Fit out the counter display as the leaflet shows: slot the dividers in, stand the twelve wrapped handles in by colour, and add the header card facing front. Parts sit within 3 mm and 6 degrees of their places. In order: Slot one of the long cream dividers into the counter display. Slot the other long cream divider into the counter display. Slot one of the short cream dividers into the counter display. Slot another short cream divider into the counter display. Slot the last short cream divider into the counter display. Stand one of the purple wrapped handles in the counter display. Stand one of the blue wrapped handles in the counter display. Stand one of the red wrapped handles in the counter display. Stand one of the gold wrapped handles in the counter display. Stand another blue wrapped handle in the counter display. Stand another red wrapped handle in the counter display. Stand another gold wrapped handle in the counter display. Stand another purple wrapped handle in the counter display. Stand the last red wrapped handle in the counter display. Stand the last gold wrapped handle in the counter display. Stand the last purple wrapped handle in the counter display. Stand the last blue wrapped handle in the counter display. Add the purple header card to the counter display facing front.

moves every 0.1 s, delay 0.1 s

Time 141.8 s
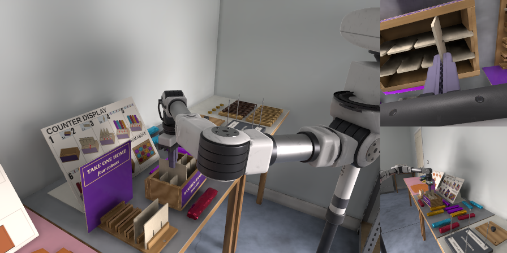C524 R489628454501600500455500411002e516565368

R500522500
R500520500
R500515500
R500508500
hold
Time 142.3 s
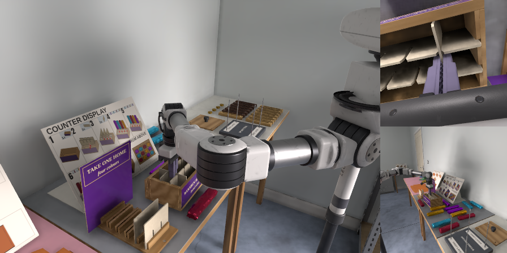C524 R489636454500600500455500411002e516569368

hold
R500501500500500500522
hold
hold
hold
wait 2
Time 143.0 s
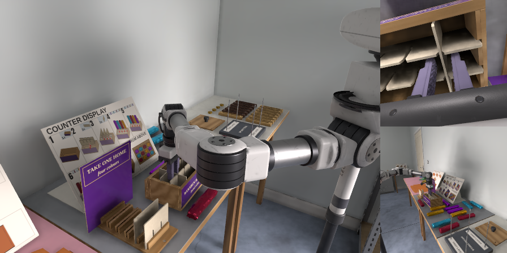C524 R489636454500600500455500411024e516569368

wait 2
R500492500
R500484499500499500500
R499478496500496500500
R497478492500493500500
R495483488500489500500
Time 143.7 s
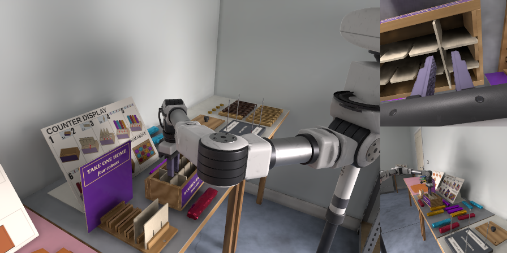C524 R488630453500600500458500409024e517565366

R494489484500485500500
R493495480500481500500
R492498478500480500500
R492499478500479500500
R492499478500479500500
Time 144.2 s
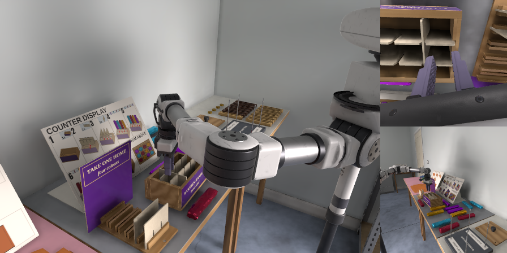C524 R485626444500600500485500401024e520563359

R492499478500479500500e508501486
R492499478500479500500e508503486
R492499478500479500500e508501487
R492498478500479500500
R492499478500479500500
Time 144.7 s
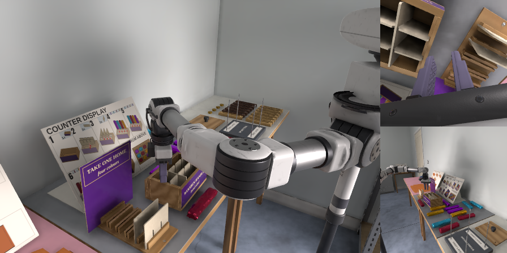C524 R481625433500600500522500402024e524563352

R492499478500480500500
R492499478500480500500
R492498478500479500500
R492498478500479500500
R492499478500479500500
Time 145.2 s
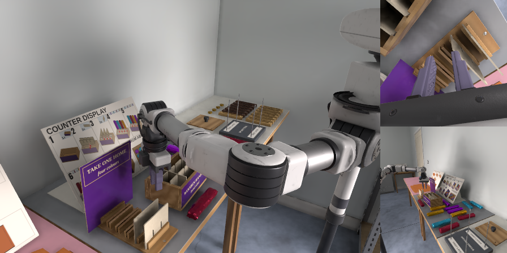C524 R477624422500600501556500417024e529562346

R493499478500479500500
R493499478500479500500
R492499478499480500500
R492499480499481500500
R495499487500487500500
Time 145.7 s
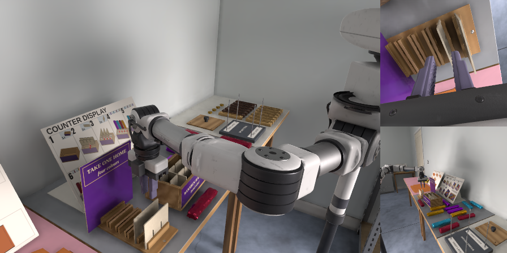C524 R472624411500600500581500442024e532561342

R499500494
hold
hold
hold
R500511501
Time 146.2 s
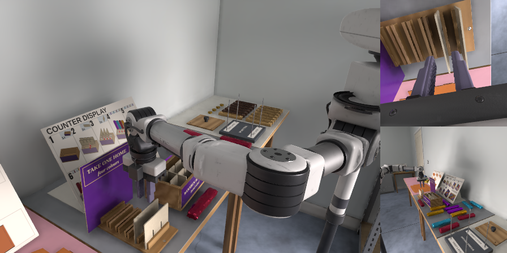C524 R472624408500600501586500449024e533561341

R501521501499501500500
R501526501
R500522501
R501520501
R500517500
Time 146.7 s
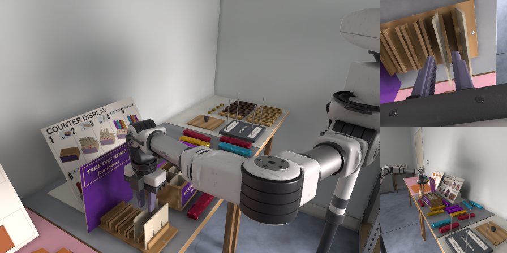C524 R472634409500600500585500448024e532566342

R500511500
hold
hold
R500500500500500500476
hold
hold
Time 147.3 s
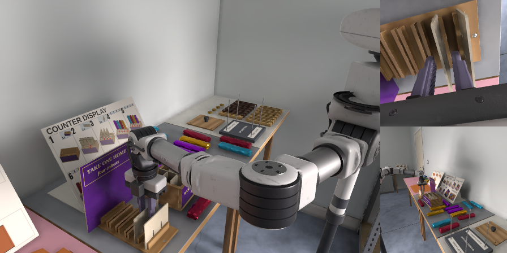C524 R472637409500600500585500448017e532567342

hold
hold
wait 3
R500489499
R500478499
R500465500
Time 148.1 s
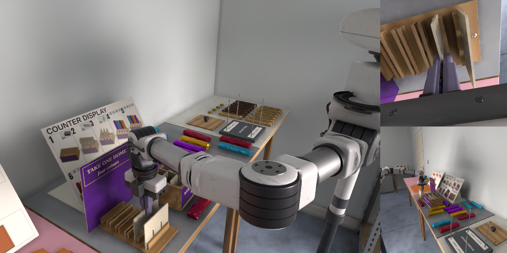C524 R472635409500600500585500448002e532565341

R500460501
R501459502500502500500
R502463504500504500500
R504472511500508500500
R506481518500513500500
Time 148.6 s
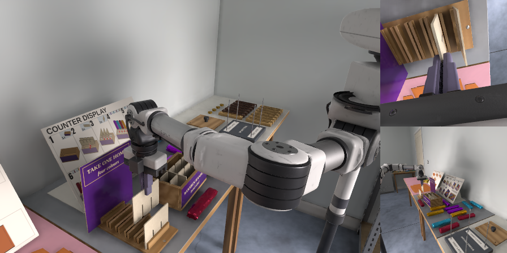C524 R473616410500600500583500445002e533556342

R509489523500518500500
R510493526500520500500
R511495527500521500500
R510495528500521500500
R510495528500521500500
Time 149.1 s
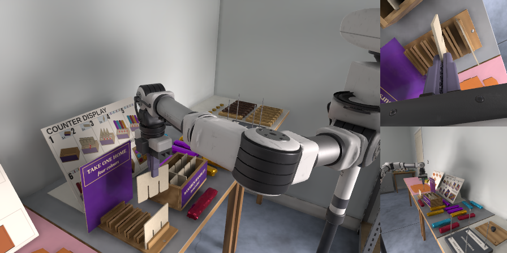C524 R478611422500600500562500421002e529555348

R510495528500521500500
R510496527500521500500
R511496527500521500500
R511495528500521500500
R511495528500521500500
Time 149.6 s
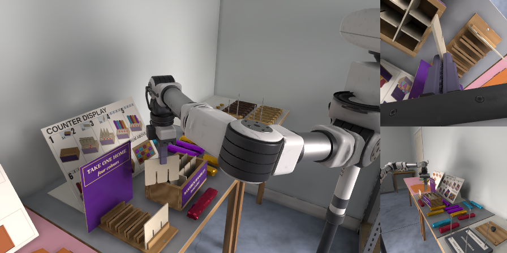C524 R483609436499600500529500404002e524554356

R510495528500521500500
R510495527500521500500
R510495528500521500500
R510495528500520500500
R511496528500520500500
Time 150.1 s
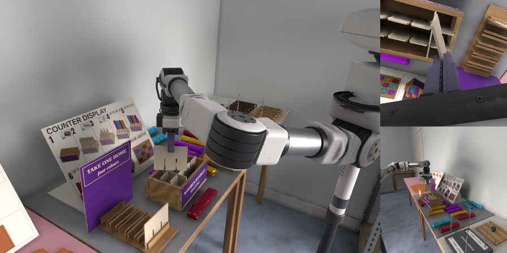C524 R488606450499600500493500400002e519554365

R511496527500521500500
R510497526500521500500
R509500524500519500500
R507510518500513500500
R504518511500508500500
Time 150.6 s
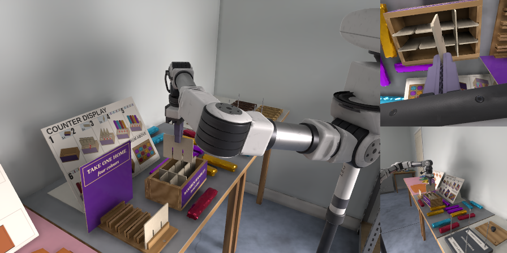C524 R494605462499600500459499409002e515555375

R501515505
hold
hold
hold
R500506500501501500500
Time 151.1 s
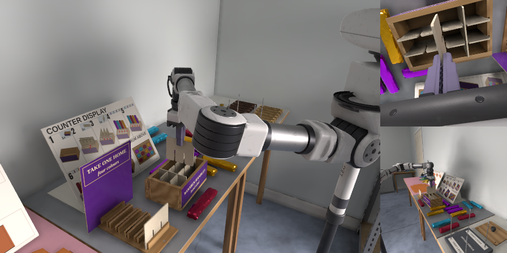C524 R494610464499600500455499411002e515557376

R499512500501501499500
R499515500
R499514500
R500515500
R501517500
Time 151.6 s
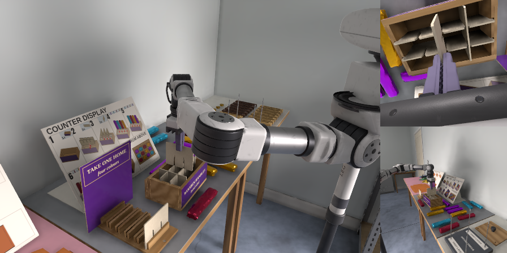C524 R494616464500600501454501411002e514560376

R501521500
R500523500
R500524500
R500523501
R500524500
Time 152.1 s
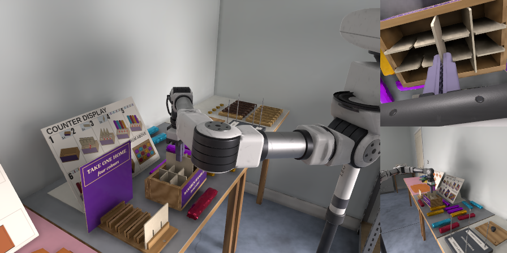C524 R494628465500600501455500411002e514566375

R500523500e499516501
R500520500
R500515500
R500509500
hold
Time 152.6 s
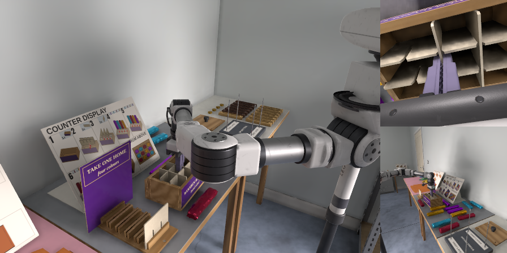C524 R494636465500600501455500411002e513571376

hold
R500502500500500500522
hold
hold
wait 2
R501499500
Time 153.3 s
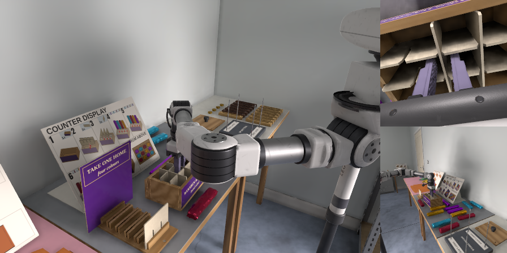C524 R494637465500600500455500411024e513571376

hold
hold
hold
R499487499500499500500
R499476497500498500500
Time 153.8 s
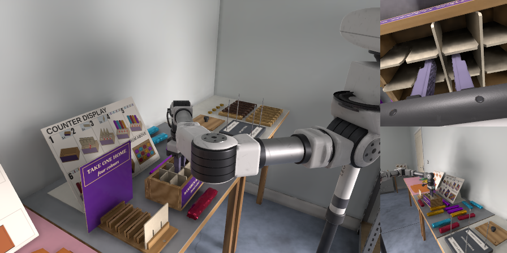C524 R494637465500600501455500411024e513571376

R497473492499494501500
R497481486499490501500
R495488480498486501500
R495494475498483501500
R494497473498481502500
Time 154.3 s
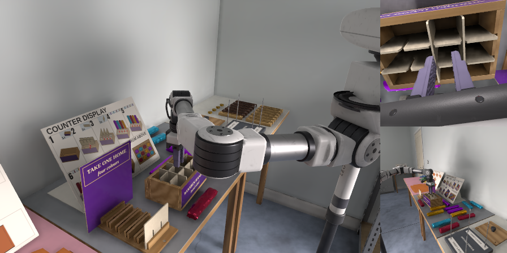C524 R492626458498600499469498405024e515565370

R494498471498480503500
R493498471497480503500
R493499471497480502500
R493499472498480502500
R494499472498480503500
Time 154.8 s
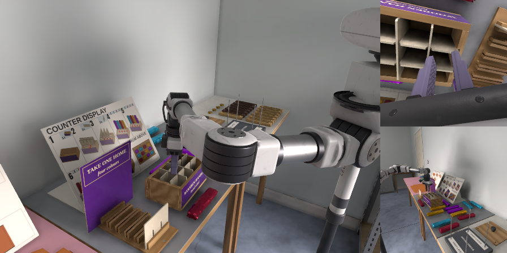C524 R489626444496600494504494400024e520562360

R494499471498480504500
R494499471498480504500
R494499472499480503500
R494498472499480503500
R493498472499480504500
